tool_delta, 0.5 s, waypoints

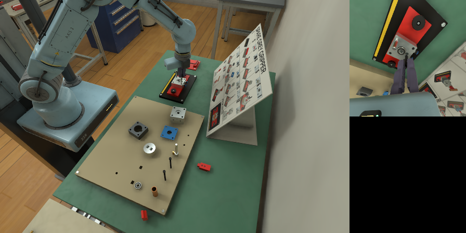R 25 542 699, 0 100 0, 92 0 39, 6. Base. Camera 602, -1 77 64, 100 2 0

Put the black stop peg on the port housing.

R502501505500500500494 B500500500
